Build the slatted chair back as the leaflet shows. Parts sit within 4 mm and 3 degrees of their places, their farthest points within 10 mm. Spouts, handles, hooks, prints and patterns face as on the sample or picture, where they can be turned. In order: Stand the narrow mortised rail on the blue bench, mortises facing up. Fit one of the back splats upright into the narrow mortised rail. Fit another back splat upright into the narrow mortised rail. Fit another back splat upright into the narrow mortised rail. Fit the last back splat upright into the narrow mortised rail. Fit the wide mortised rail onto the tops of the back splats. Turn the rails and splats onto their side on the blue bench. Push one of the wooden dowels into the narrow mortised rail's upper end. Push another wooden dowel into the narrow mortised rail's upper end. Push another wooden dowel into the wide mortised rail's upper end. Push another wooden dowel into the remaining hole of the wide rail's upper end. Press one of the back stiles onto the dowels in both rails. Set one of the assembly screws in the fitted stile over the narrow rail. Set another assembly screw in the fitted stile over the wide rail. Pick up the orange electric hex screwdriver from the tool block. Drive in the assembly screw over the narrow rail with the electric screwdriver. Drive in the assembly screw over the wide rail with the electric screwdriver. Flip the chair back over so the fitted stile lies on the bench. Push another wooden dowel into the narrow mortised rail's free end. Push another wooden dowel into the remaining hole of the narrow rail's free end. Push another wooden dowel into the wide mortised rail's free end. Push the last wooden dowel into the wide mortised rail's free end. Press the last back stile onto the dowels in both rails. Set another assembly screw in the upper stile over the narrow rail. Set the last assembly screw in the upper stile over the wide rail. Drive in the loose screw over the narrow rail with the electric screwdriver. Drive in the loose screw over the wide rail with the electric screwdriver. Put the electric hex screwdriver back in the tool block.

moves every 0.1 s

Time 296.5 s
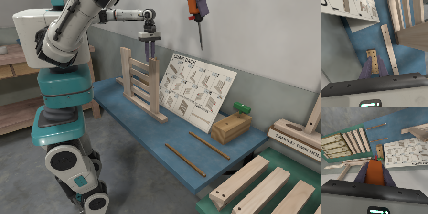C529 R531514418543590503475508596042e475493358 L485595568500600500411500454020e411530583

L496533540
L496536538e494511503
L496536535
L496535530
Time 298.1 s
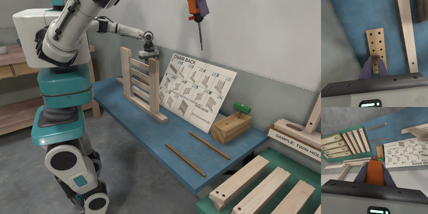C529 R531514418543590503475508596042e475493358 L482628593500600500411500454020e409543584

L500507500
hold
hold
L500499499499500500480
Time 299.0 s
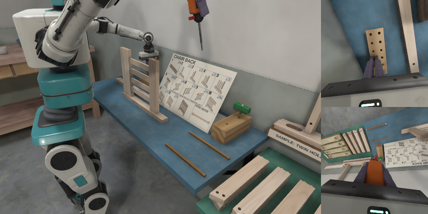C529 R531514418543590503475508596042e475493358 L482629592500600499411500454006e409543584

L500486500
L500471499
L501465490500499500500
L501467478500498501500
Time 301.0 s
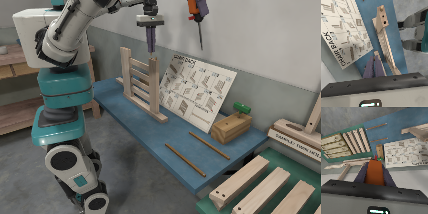C529 R531514418543590503475509596042e475493358 L489566516501600500410501456006e434512563

L505476452
L504478451500499500500
L502483453
L500489458500499500500
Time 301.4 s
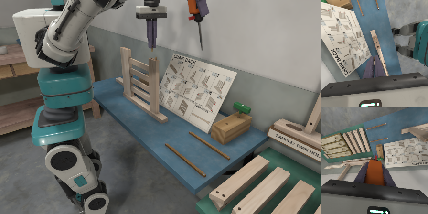C529 R531514418543590503475508596042e475493358 L491555492501600500411501455006e442505547

L500499472499498501500
L500508486
L500508495
L500503499
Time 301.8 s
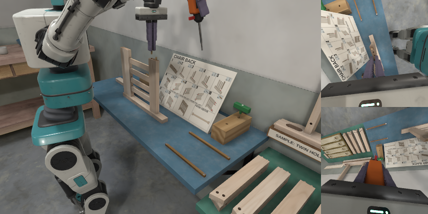C529 R532514418543590503475508596042e475493358 L491557484500600499411499454006e445505541

hold
hold
hold
L499504501
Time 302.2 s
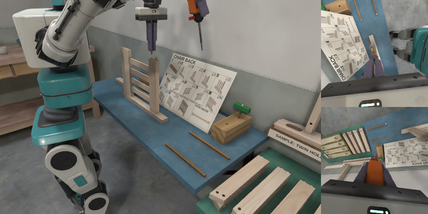C529 R531514418543590503475508596042e475493358 L491557484500600499411499454006e445505541

L498508500
L499509500
L500508500
L500506500
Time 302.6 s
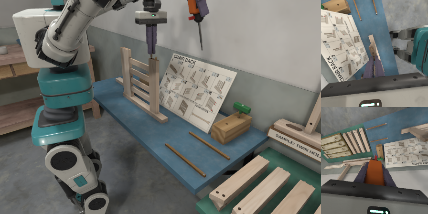C529 R531514418543590503475508596042e475493358 L491561484500600499411499454006e446507542

L500505500
L500505500
L500505500
L500504500
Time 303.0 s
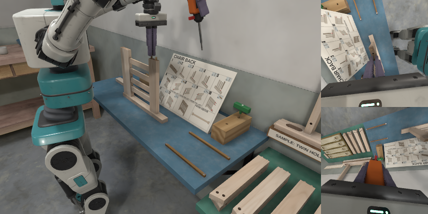C529 R531514418543590503475508596042e475493358 L491562484500600499411500454006e446508543

hold
L500502500
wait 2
L500504500
L500507500
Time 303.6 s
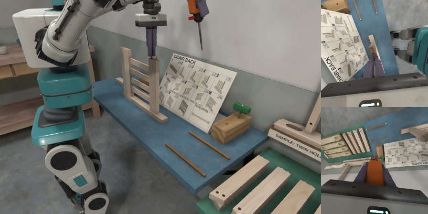C529 R531514418543590503475508596042e475493358 L491563484500600499411500454006e446508543

L500508500
L500508500
L500505500
L500502500500500500511
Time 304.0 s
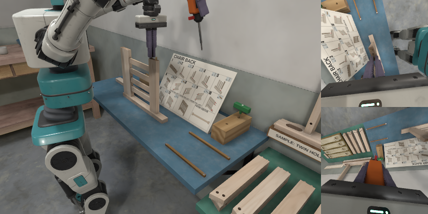C529 R531514418543590503475508596042e475493358 L491564484500600499411500454006e446509543

L500501500
L500500500
hold
hold
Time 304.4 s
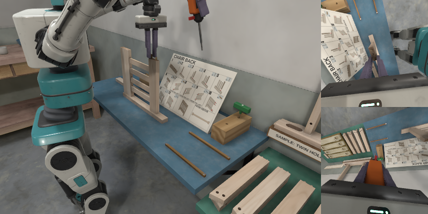C529 R531514418543590503475508596042e475493358 L491564484500600499411500454017e446509543

hold
L500499500
L499493500
L499487501
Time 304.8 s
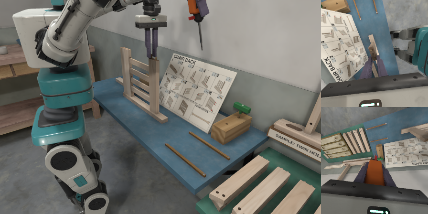C529 R531514418543590503475508596042e475493358 L491563484500600499411500454017e446508543

L499487501
L500490500
L500495500
hold
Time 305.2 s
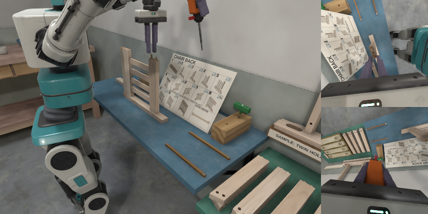C529 R531514418543590503475508596042e475493358 L491559484500600499411500454017e445506543

hold
L500500500500500500483
hold
hold
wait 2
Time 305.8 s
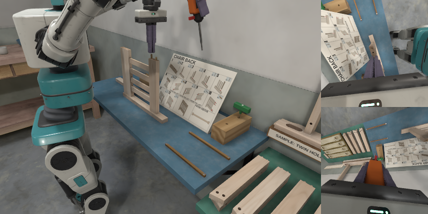C529 R531514418543590503475508596042e475493358 L491559484500600499411500454003e445506543

hold
hold
L500504500
L500508500
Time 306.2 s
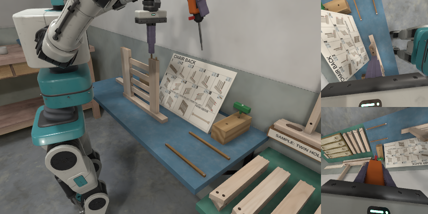C529 R531514418543590503475508596042e475493358 L491560484500600499411500454000e445507543

L500510501
L500509501
L499513501
L500515500
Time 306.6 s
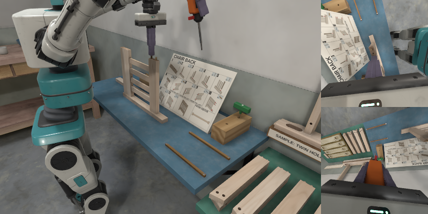C529 R531514417543590503475508596042e475493358 L491562484501600499411500454000e446508544

L500516501
L500517500
hold
L500518500
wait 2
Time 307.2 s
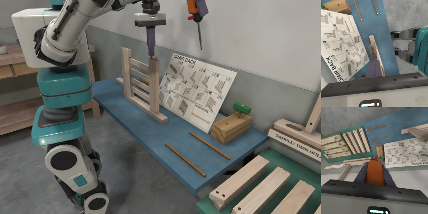C529 R531514417543590503475508596042e475493358 L491562484502600499411501453000e446508544

L499502502
L499488507501500502520
L496482524
R498497500 L491485542
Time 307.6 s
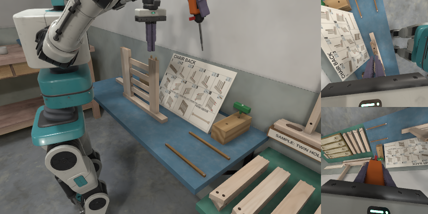C529 R532514417542590503475508596042e475493358 L490558491500600500411500454017e444507546

L490497552e477501538
L492508553e475506538
L492516551
L491520550
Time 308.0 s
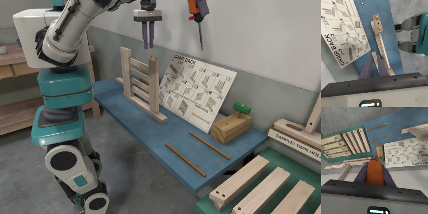C529 R532514417543590503475508596042e475493358 L486562514500600499411500454020e433510563

L491523550
L491525549
L492526548
L492526547
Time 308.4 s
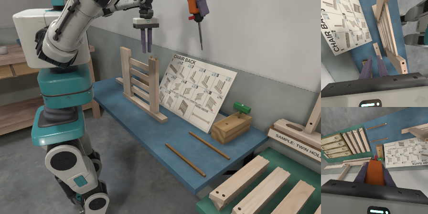C529 R531514418543590503475508596042e475493358 L482573536500600500411500454020e421518576

L492526547
L492526548
L492526548e475512514
L492527547e476511512
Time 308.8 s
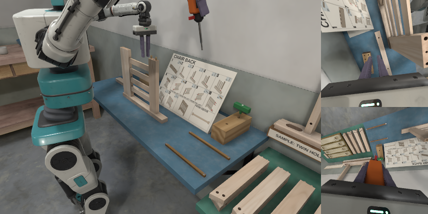C529 R531514418543590503475508596042e475493358 L479583555500600500411500453020e410525583

L492528546e478512510
L493530545
L494532544
L493534542501501499500
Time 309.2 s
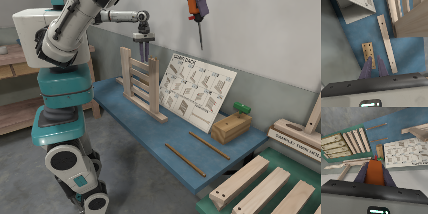C529 R531514418543590503475508596042e475493358 L476597575500600500411500454020e402531587

L493536540
L494538538
L495538533
L496535526
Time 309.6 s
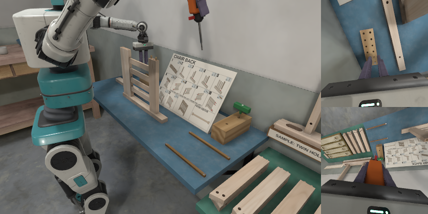C529 R531514418543590503475508596042e475493358 L472615593500600500411500454020e398537588

L497529517
L499521508
L500511502
L500503500
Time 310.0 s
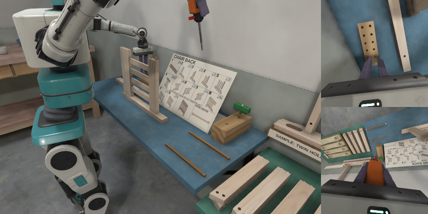C529 R531514418543590503475508596042e475493358 L472623596500600501411500455020e398540588

hold
hold
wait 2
L500507500
L500514499499499500500
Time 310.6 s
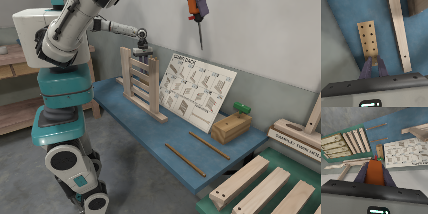C529 R531514417543590503475508596042e475493358 L472625596500600501411501454020e398541588

L499515499
L499512500
L500507500
L500502500
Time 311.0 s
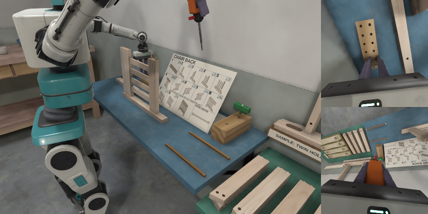C529 R531514417543590503475508596042e475493358 L472629596500600500411500454020e399543587

hold
L499500500500500500480
hold
hold
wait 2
